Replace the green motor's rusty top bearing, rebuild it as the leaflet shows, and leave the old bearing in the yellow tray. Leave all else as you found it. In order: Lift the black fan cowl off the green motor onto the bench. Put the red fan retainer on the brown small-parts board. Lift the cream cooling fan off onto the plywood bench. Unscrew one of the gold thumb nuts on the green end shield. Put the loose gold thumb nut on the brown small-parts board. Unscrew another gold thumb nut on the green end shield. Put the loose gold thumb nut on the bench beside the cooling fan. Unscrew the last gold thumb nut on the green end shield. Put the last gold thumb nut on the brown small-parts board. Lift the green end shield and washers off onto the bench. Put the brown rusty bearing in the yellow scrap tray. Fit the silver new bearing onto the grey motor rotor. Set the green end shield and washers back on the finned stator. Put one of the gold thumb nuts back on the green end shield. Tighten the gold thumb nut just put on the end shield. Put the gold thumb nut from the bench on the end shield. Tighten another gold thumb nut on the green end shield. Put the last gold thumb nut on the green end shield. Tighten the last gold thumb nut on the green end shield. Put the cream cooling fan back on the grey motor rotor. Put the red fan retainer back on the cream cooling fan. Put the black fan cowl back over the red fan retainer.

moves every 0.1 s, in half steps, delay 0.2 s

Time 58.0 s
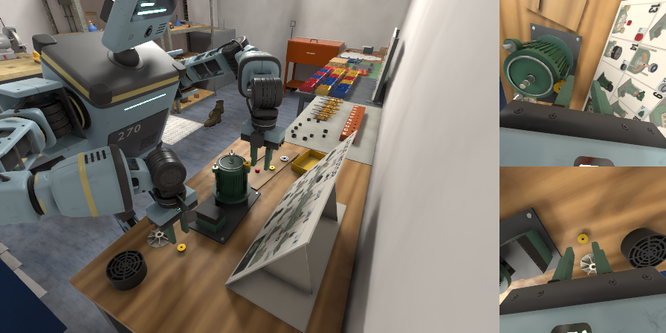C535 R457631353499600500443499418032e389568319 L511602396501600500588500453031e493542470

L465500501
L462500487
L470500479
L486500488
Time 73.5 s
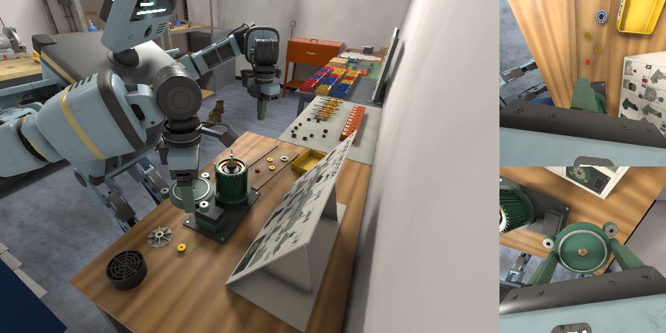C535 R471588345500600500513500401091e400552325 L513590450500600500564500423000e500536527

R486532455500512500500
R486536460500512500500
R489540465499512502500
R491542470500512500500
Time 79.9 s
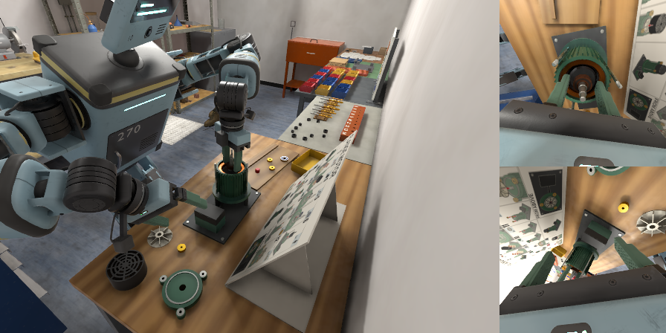C535 R465606352554572544418556508106e361573316 L490608403499600500564500423046e497541479

R497468575575534503500
R502468574574528505500
R511472572574522505500e504514500
R525478571566516503500e529516497
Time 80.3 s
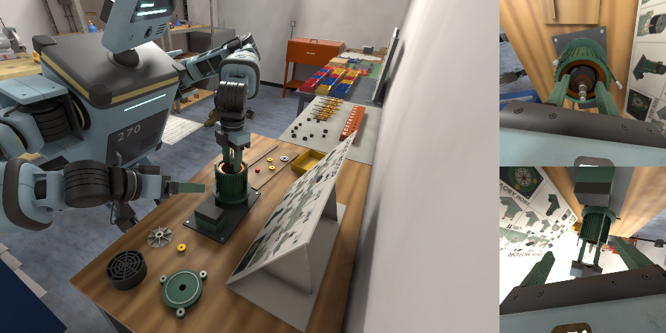C535 R465599369569545557428537558106e353575317 L490608403499600500564500423046e497541479

R538488565542510502500
R545496558521504502500
R543498544
R532500528
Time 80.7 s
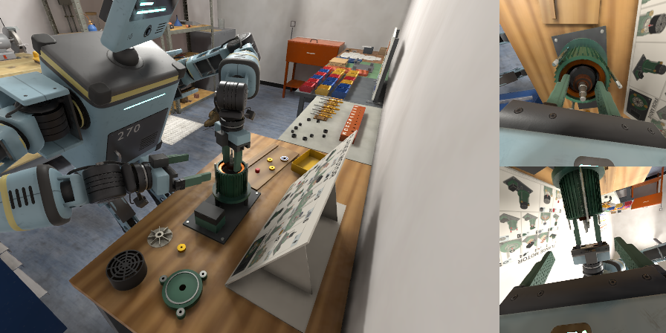C535 R469594384576519562436503577106e359578316 L490608403499600500564500423046e497540479

R514500512500500500500
hold
hold
hold
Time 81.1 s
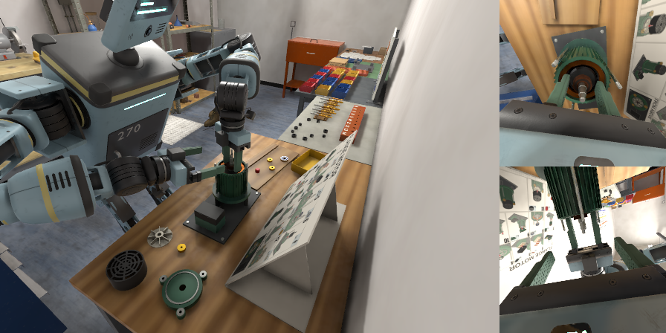C535 R476594391576518563436500577106e370573316 L490608403499600500564500423046e497540479

R507500505500500500460
R512500512500500500460
R514500514500500500460
R512500514500500500460
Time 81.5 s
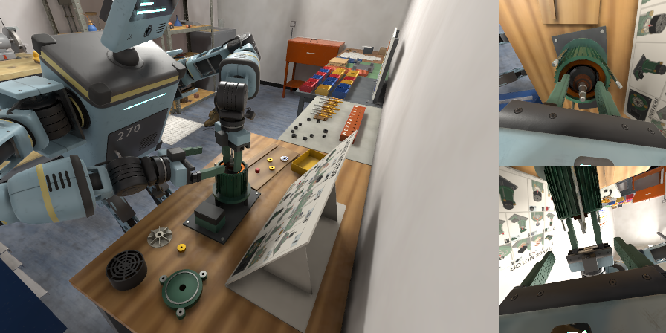C535 R477594391576518563437500577098e371572316 L490608403499600500564500423046e497540479

R512500514500500500460
R512500512498500499460
R512500512498500499460
R512500512
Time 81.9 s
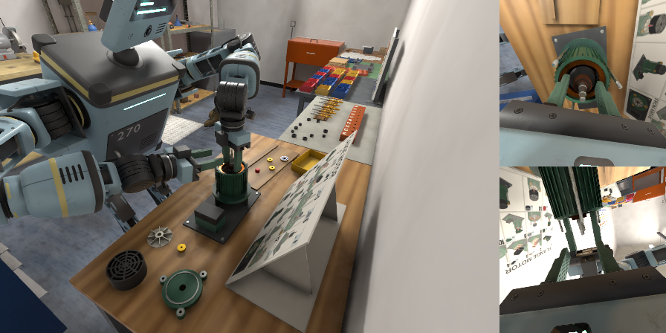C535 R479594394576517563436500577040e377568316 L490608403499600500564500423046e497540479

R512502514
R514502512
R521500517
R525500523
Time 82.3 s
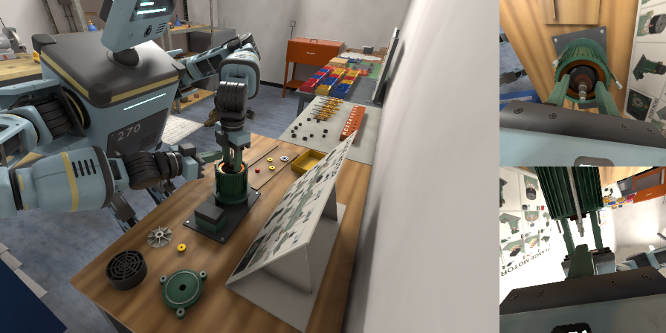C535 R482594397576518562436501577000e382564318 L490608403499600500564500423046e497540479

R528500527
R529502525
R521508517
R511514509
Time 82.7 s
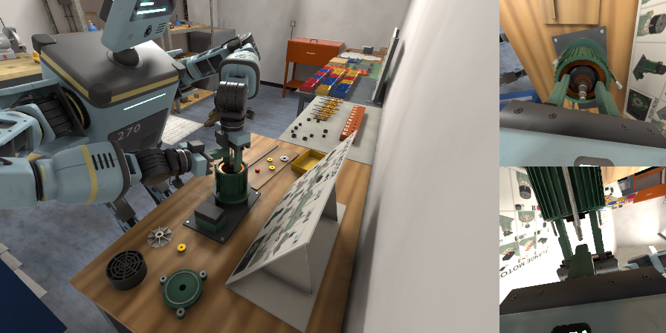C535 R487594401576518563436501577000e390559320 L490608403499600500564500423046e497540479

R506518502
R500524500
R498526499
hold
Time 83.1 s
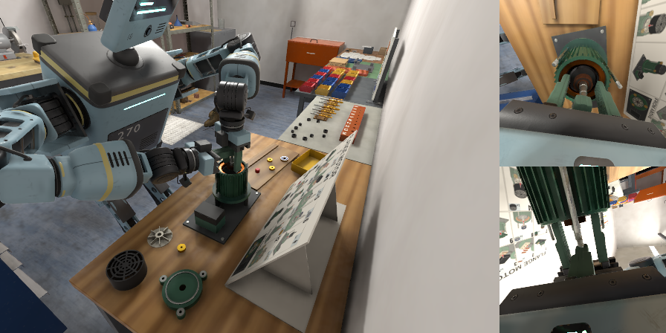C535 R491595404576517562437501577000e395560322 L490608403499600500564500423046e497540479

L503502499
hold
L503500499500500500475
hold
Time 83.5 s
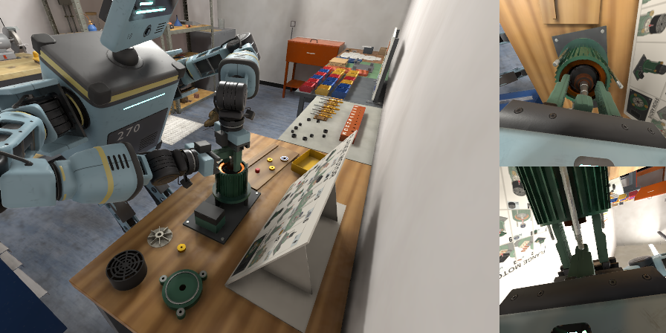C535 R491595404577514562437502577000e395562321 L490608403499600500564500423046e497540479

hold
hold
hold
L500494500
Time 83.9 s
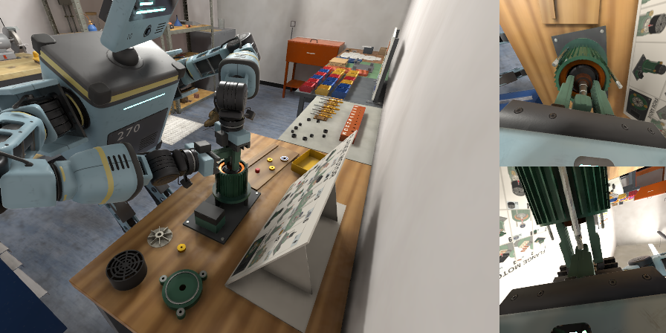C535 R490595404577514562437502577000e395562321 L490608403499600500564500423031e497540479

L500486500
L500478500
L500468500
R498526499 L500460500
L500454500
L500448500
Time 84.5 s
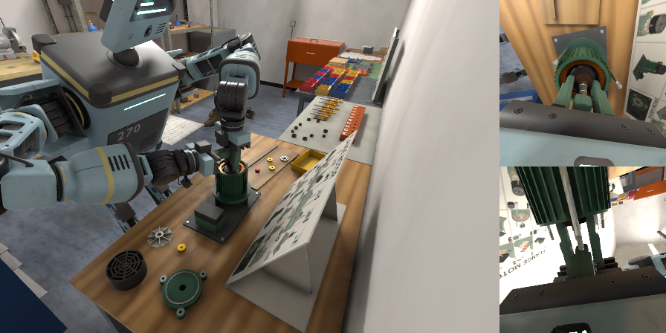C535 R491595404577514563437502577000e395562321 L490608403499600500563501423031e497540479

L500448500
L501434498
hold
hold
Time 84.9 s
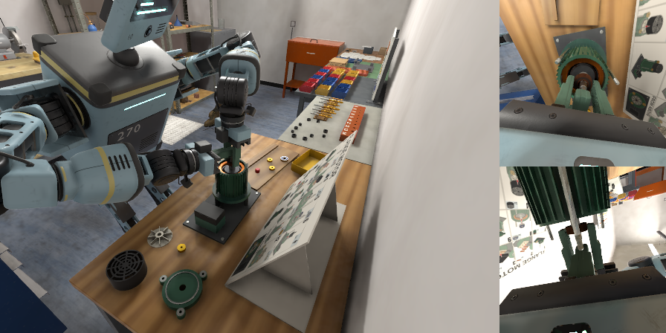C535 R491595404577514563436502577000e395562321 L490604403499600500563501423031e496539479

L503488499
R499522497
R497506497
R494488493
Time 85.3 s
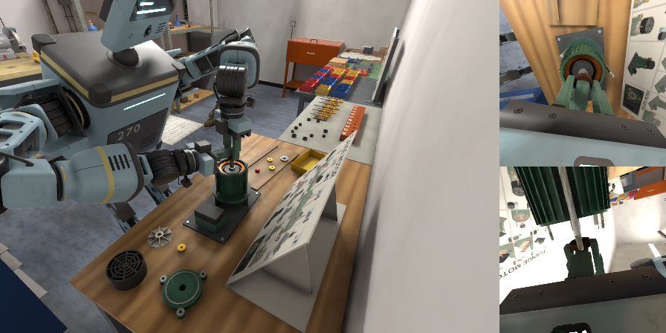C535 R491595404577514562437502577000e395562322 L490599403499600500564500423031e495536480

R475484477
R452488459
R436494445493498501500
R429498440481496499500 L498500499
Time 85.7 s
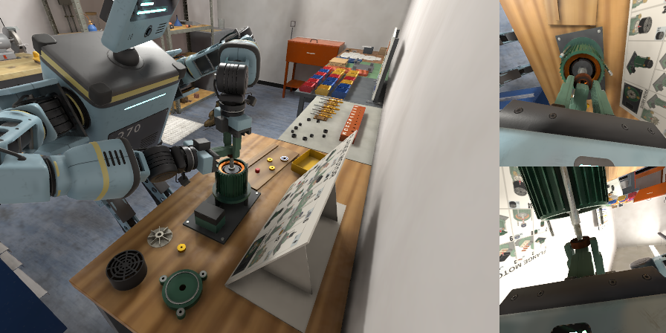C535 R489593402576517562437501577000e391559321 L490597403499600499564500423031e495536480

R429500440458490496500 L500488500
R431504441436484493500 L500472500
R440508436424476490500 L501458503
R453514424421470491500 L507450505
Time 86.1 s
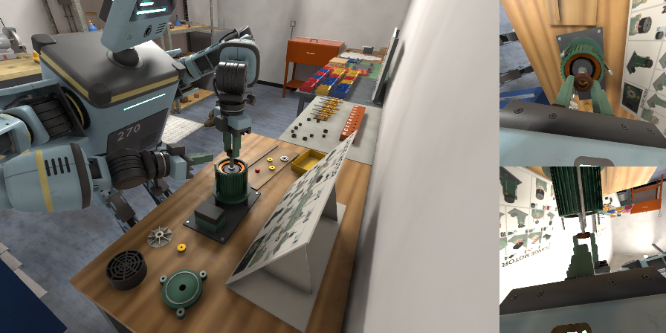C535 R474592390574526562434514574000e369562316 L490596403499600500564500423031e495535480

R472522415422464496500 L528474516
R490524414425458497500 L553486533
R504526413426452500500 L582492553
R506528412430448501500 L601494566
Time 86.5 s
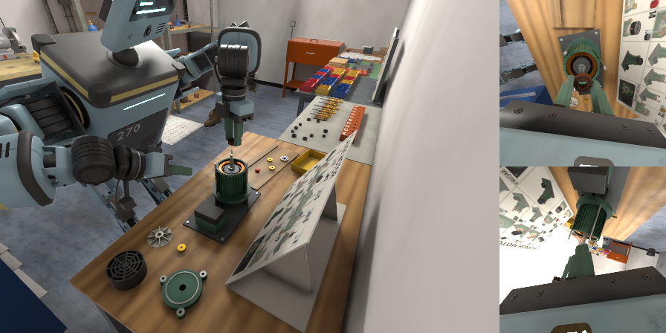C535 R463595374565555553424552539000e357561317 L492587404500600500563500423031e494532482

R506528412436446504500e547478502 L606500568501500498500
R507528410437442506500e549476503 L608500569
R507526410440438510500e559478505 L608500569
R506528414446436515500e556482506 L606502568
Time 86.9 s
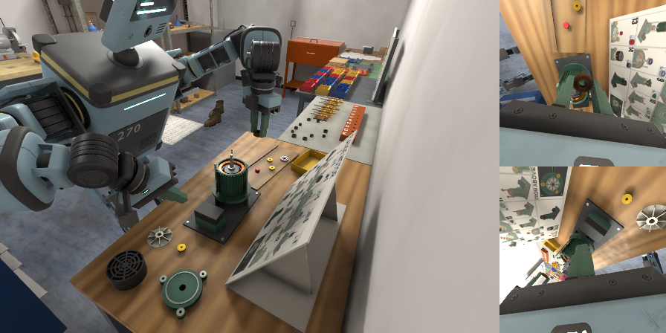C535 R464602354547579540421557479000e364558317 L513586417499600500563500423031e499535493

R503540419452434517500e562486508 L605504570
R503554425455430520500 L607506570
R501568440458430524500 L606514568
R501578455466436525500 L603530564
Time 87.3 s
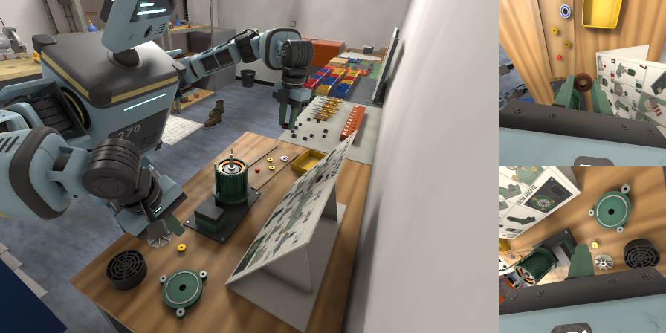C535 R465608335524595521441531426000e375555318 L536586432499600500563500423031e502539501

R501586472477456519500 L594554561
R500586489487476510500 L580576553
R499574497494490504500e519522501 L562596539502498496500
R501556498e513512501 L543612527
